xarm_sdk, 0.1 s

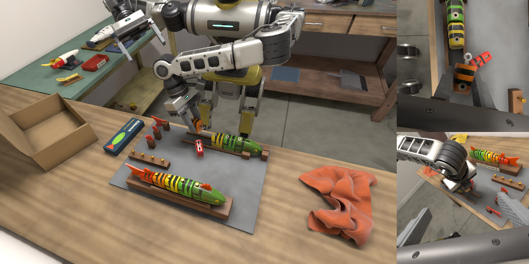R 331 -195 284, 47 71 -52, 73 -64 -22, 110. L 437 -1 94, 11 39 -91, 96 -27 0, 28. Base. Camera 899 217 595, -63 -29 -72, -34 94 -7
right.set_servo_cartesian([331.2, -194.7, 283.7, -157.2, -55.8, 29.7])
right.set_gripper_position(850)
left.set_servo_cartesian([437.3, -0.8, 93.5, -179.9, -24.2, 74.1])
left.set_gripper_position(219)
base.move(0.0, 0.0, 0.0)

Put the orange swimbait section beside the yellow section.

right.set_servo_cartesian([331.2, -194.6, 284.0, -157.2, -55.8, 29.7])
left.set_servo_cartesian([431.8, 2.5, 82.9, -179.9, -24.3, 85.7])
left.set_gripper_position(1)
